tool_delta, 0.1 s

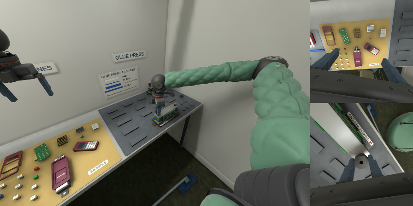R 23 445 522, 0 100 0, 23 0 -97, 34. L -511 228 368, 0 100 0, 92 0 38, 110. Base. Camera 551, 0 59 81, 100 0 0

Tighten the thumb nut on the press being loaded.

R500500500500500489494 L500500500500500500500 B500500500
